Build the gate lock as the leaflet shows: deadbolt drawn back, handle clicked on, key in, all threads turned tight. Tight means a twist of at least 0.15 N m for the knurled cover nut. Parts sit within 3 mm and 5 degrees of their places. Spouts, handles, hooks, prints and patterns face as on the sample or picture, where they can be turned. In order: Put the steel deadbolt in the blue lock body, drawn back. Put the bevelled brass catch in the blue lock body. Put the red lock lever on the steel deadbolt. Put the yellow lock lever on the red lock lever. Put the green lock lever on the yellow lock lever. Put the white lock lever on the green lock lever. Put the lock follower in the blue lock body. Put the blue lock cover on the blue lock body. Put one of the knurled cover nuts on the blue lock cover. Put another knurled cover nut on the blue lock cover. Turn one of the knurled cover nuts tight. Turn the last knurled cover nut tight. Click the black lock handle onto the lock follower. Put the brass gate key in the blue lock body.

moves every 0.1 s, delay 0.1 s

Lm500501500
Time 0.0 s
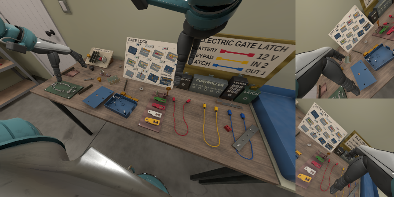C548 R523535306500600500544500590096t515488623i521606624m504606625e579494254 L418558337500600500455500411096t515512623i521394624m504394625e375557273

Rt500506501i500494501m500494500 Lt500494501i500506501m500506500
R499500500t500511501i500489501m500488500 L499500500t500489501i500511501m500512500
Rt500511501i500488501m500488500 Lt500489501i500512501m500512500
Rt500512500i500488500m500488500 L499500501t500487500i500512500m500512500
Rt500512500i500489500m500488500 Lt500488500i500511500m500512500
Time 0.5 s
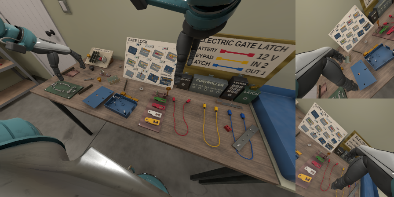C548 R522536306500600500544500590083t515497624i521595626m504596625e578494254 L418558337500600500455500411083t515503624i521405626m504404625e375557273

Rt500512500i500489500m500488500 Lt500488500i500511500m500512500
Rt500513500i500489500m500488500 Lt500487500i500511500m500512500
Rt500512500i500489500m500488500 Lt500488500i500512500m500512500
Rt500504500i500498500m500498500 Lt500490500i500512500m500512500 B501504501
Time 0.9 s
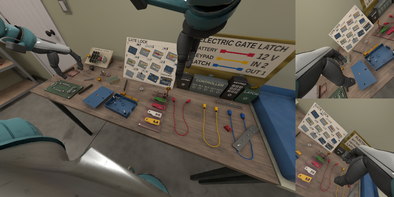C548 R522535306500600500544500590056t515511624i521582626m504582625e578494254 L417558337500600500455500411056t515489624i521418626m504418625e375557273

Rt501517497i500489498m500494498 Lt500491500i500505500m500505500 B505513503
Rt500501500i500497500m500497500 Lt500498500i500505500m500505500 B510525506
Rt500502500i500497500m500498500 Lt500497500 B515537510
R498501503t501513497i500490498m500493499 Lt500498499i500504499 B518547512
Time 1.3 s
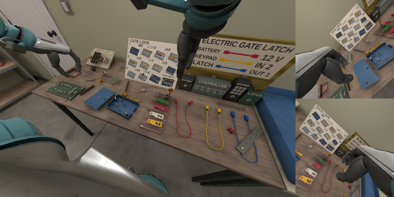C548 R522535306500600501544499590034t516524623i521572625m504575624e578494255 L417557337500600500455500411035t515478625i521428626m504428625e374557274

Rt500498500i500501500m500499500 Lt501486497i500510498m500505499 B520553513
Lt500498500i500502500m500501500 B521557514
Rt499491502 Lt500491498i500505499m500504499 B522558515
Lt499506501i500495501m500498500 B521555515
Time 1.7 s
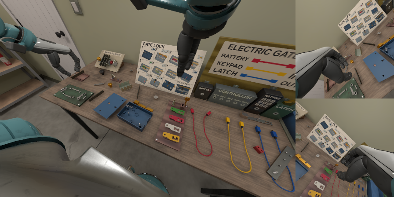C548 R522536306500600500544500590032t516524623i521571625m504572625e578494254 L417558337500600500455500411021t516470623i521436624m504433625e374557273

B519550513
B516542511
L501499498t500503501 B512532508
B508520505
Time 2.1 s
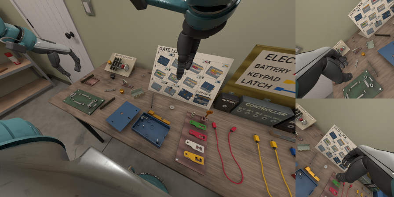C548 R522536306500600500545500590038t515520625i521573625m504573625e579494254 L418558337500600500455500411029t515475624i521431625m504431625e375557273

hold
hold
hold
hold
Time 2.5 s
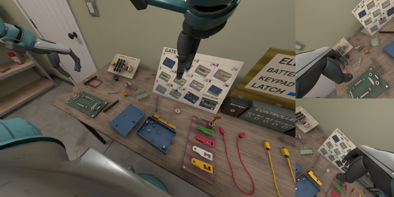C548 R522536306500600500545500590038t515520625i521573625m504573625e578494254 L417558337500600500455500411030t515476624i521431625m504431625e375557273

hold
hold
hold
hold
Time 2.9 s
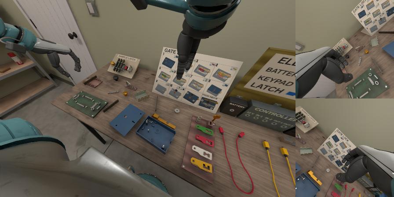C548 R522536306500600500544500590038t515520625i521573625m504573625e578494254 L417558337500600500455500411030t515476624i521431625m504431625e375557273

R499496500e500497500 L500496500e502500502
R499489499e499492499 L500489499e503496504
R500482499e498485497 L499482499e503490505
R500477499e498481496 L499477499e502484505
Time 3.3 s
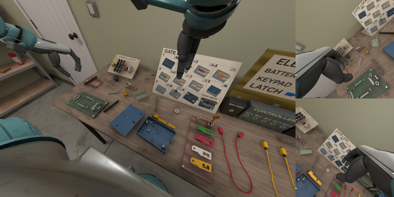C548 R523535306500600500545500590038t515520625i521573625m504573625e579495254 L418558338500600500455500411030t515476624i521431625m504431625e376559275

R500471500501500500500e497477495 L500472500e502479506
R500471500e497477495 L500471500e502477505
R500475500e497478496 L500475500e501478502
R500477500e497478496 L500477500e500479500
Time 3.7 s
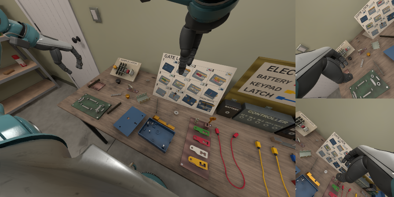C548 R524534309500600501545499590038t515520625i521573625m504573625e579495255 L419556340500600500455500411030t515476624i521431625m504431625e378560280

R500479500e498479496 L501479500e500479500
R500480500e498480497 L500479500e501480500
R500478500e498479497 L500478501e501480501
R500477501e498478497 L500477501e501479501
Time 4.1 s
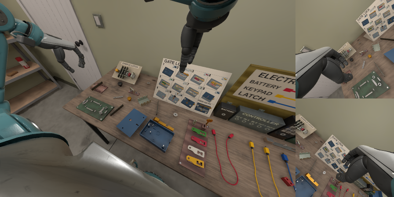C548 R525534312500600501544499590038t515520625i521573625m504573625e579496256 L420556343500600500455500411030t515476624i521431625m504431625e379560283

R500478501e498479497 L500478500e501479501
R501481501e499480498 L500480500e502482501
R501485500499500500500e500482499 L501485501e503486500
R501491501e500489500 L501491501e504493501
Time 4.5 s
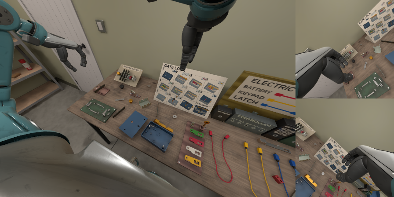C548 R526534314500600501544499590038t515520625i521573625m504573625e580496257 L421556345500600500455500411030t515476624i521431625m504431625e381561286

Le503500502
hold
hold
hold
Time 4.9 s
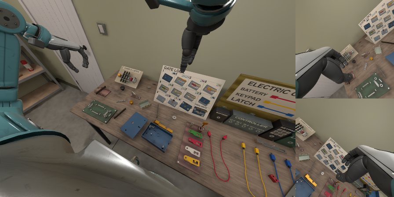C548 R527536315500600500545500590038t515520625i521573625m504573625e580498258 L422558346500600500455500411030t515476624i521431625m504431625e383563287

hold
L500500500
R499501500500500501500
R496504499499501505500
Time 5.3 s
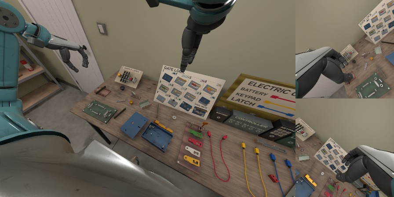C548 R527536315500600500545500590038t515520625i521573625m504573625e580497258 L422558346500600500455500411030t515476624i521431625m504431625e383563287

R493507499498502511500e507505500
R489509498497503517500e511508500
R486510497495504522500e515512500
R482511495493506528500e518517500
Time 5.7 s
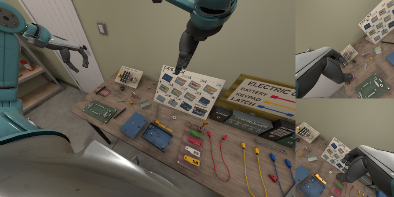C548 R523539314482598497546511588038t515520625i521574625m504573625e583500258 L422558346500600500455500411030t515476624i521431625m504431625e383563287

R479509494491509534500e521520499
R477504493489512539500e524524498
R476498493485515544500e526527496
R479491494481518548500e527533495
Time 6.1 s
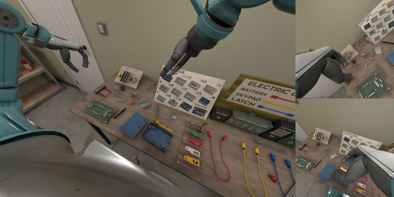C548 R512541311436576491544546577038t515520625i521574625m504573625e591508258 L422558346500600500455500411030t515476624i521431625m504431625e383563287

R484484496476521551500e530535490
R493475500471524554500e529538488
R504469505466526557500e529540484
R518467512462528559500e529542479
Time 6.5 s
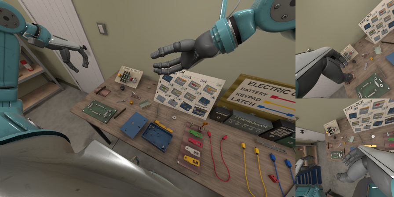C548 R505530311401510502510590541038t515520625i521574625m504573625e602521255 L422558346500600500455500411030t515476624i521431625m504431625e383563287

R534469519457528560500e527540475
R551475525454527562500
R566485529452527564500
R579501530450526565500
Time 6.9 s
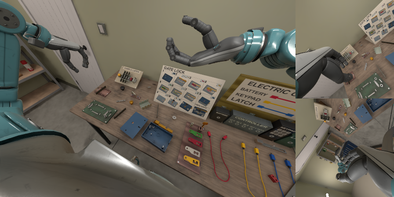C548 R522517321433449555436577495038t515520625i521574625m504573625e613538245 L422558346500600500455500411030t515476624i521431625m504431625e383563287

R589517527451525566500
R595535521453526567500
R596551512455527567500
R594565501458528566500e510521455
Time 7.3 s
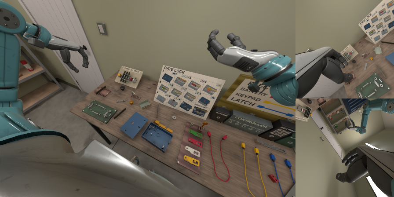C548 R562527333506477597401487503038t515520625i521574625m504573625e621553229 L422558346500600500455500411030t515476624i521431625m504431625e383564287

R588575489462530563500e508514456
R580581476466532560500e506510456
R571583463470534556500e503508458
R561582452473536550500e502503460
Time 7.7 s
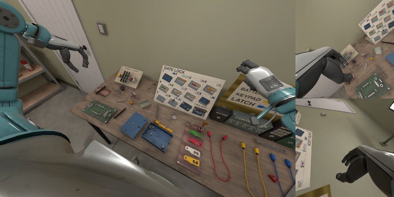C548 R599561326534549580456433560038t515520625i521574625m504573625e624560210 L422558346500600500455500411030t515476624i521431625m504431625e383563287

R550576444475537544500
R540569439477538538500
R531561436479537532500
R524551436482535526500
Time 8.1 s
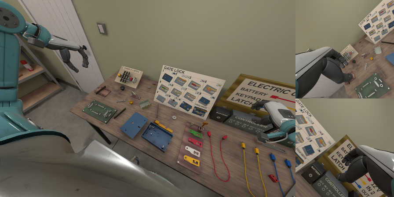C548 R618593301522589539533455583038t515520625i521574625m504573625e625560194 L422558346500600500455500411030t515476624i521431625m504431625e383563287

R518541439484532520500
R512532444485529515500
R508525451487524511500
R506518460489520508500
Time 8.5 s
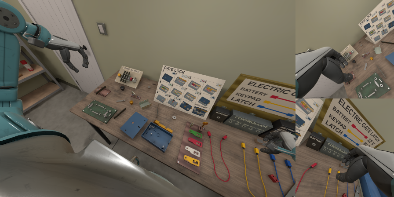C548 R624610275506599512575487565038t515520625i521574625m504573625e625556185 L422558346500600500455500411030t515476624i521431625m504431625e383563287

R504512469492515506500
R502507478494510503500
R501504488496506501500
R500502496
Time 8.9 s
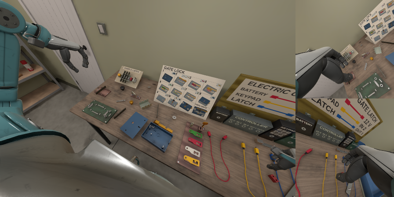C548 R626615263500600501587499549038t515520625i521574625m504573625e624553181 L422558346500600500455500411030t515476624i521431625m504431625e383563287

hold
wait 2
L500501500500501500500
L501505500499502500500
L503510501497504500500e503505502
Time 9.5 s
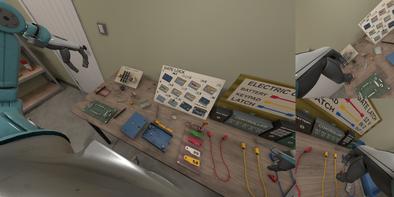C548 R626615262500600500588500548038t515520625i521574625m504573625e624553181 L422558346500600500455500411030t515476624i521431625m504431625e383564287

L506515502496507500500e505507503
L508519502495510500500e506510503
L510524502494513500500e508511504
L513529502494515500500e510514505
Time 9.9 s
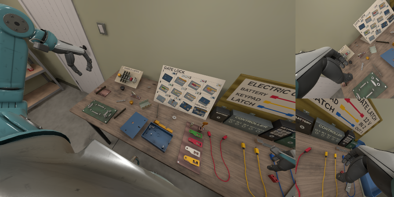C548 R626615262500600500588500548038t515520625i521574625m504573625e624553181 L425565347499600494445494417030t515476624i521431625m504431625e385567288

L517532501493518499500e512516506
L522535500493521498500e515517507
L527537499493523497500e517517509
L532540498493526497500e520518510
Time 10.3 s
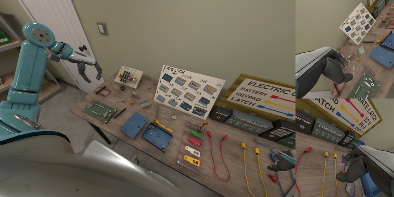C548 R626615262500600500588500548038t515520625i521574625m504573625e624553181 L431577347498599485427489433030t515476624i521431625m504431625e389572291

L537541496494529496500e523518512
L543540494495531494500e526518513
L548540491496533493500
L552539488497535492500
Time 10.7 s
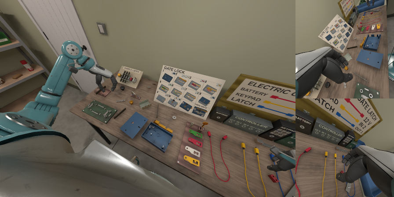C548 R626615262500600500588500548038t515520625i521574625m504573625e624553181 L446594345496597477406489468030t515476624i521431625m504431625e399579295

L554537484498537491500
L556534481498538490500e536510516
L558531478499539490500e536506517
L557529475500539490500e538504517
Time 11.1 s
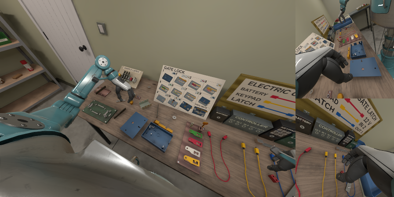C548 R626615262501600500588500548038t515520625i521574625m504573625e624553181 L468609338495597476402500520030t515476624i521431625m504431625e413585302

L555526473501539489500e540503515
L551523472501538489500e540499514
L547522471502538489500e540496514
L542520472502537490500e539494513
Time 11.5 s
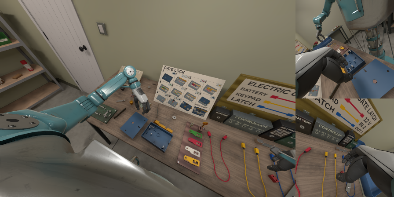C548 R626615262501600500588500548038t515520625i521574625m504573625e624553181 L491620328496598478429513569030t515476624i521431625m504431625e429586309

L536518474502536491500e538492512
L530517476502534492500e537489510
L524516480502532493500e535487508
L519514484502531494500e533486507
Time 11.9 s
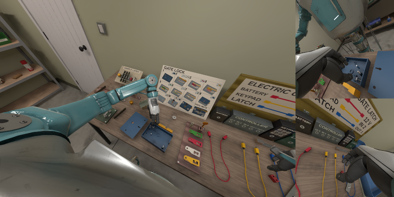C548 R626615262500600500588500548038t515520625i521574625m504573625e624553181 L507628317499598482475517595030t515476624i521431625m504431625e446583313

L514513488503529496500e531486506
L511511492503526497500e528485505
L507509496503523497500e525485505
L505508500502521498500e522486503
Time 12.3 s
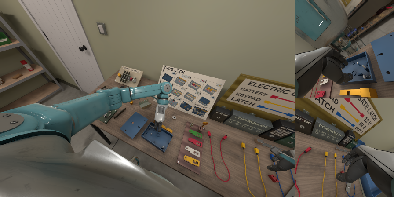C548 R626615262500600500588500548038t515520625i521574625m504573625e624553181 L513634312498599486517514598030t515476624i521431625m504431625e459577316

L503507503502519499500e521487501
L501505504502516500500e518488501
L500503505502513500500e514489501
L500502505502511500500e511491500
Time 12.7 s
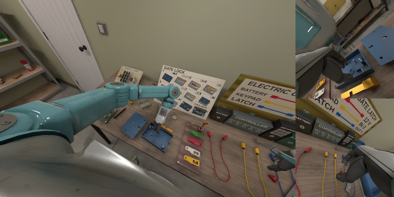C548 R626615262500600500588500548038t515520625i521574625m504573625e624553181 L515636313497599490544511589030t515476624i521431625m504431625e468571317

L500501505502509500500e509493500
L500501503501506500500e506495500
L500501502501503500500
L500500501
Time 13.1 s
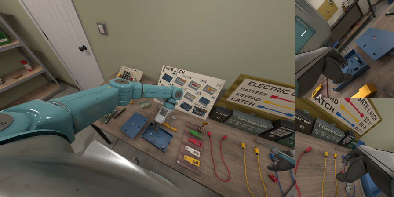C548 R626615262500600500588500548038t515520625i521574625m504573625e624553181 L514637315496600492555509583030t515476624i521431625m504431625e471568317

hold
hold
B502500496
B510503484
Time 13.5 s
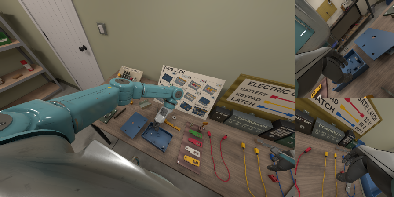C548 R626615262500600500588500548038t515520625i521574625m504573625e624553181 L515637315496600493556508583030t515476624i521431625m504431625e472568317

B518506472
B519507470
B512505481
hold
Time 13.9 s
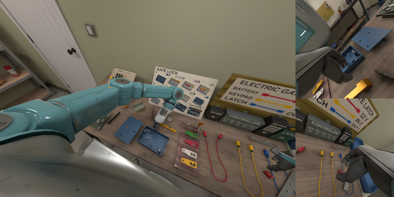C548 R626615262500600499588500548038t515520625i521574625m504573625e624553180 L514638315495600493556509583030t515476624i521431625m504431625e470568315

hold
hold
hold
hold
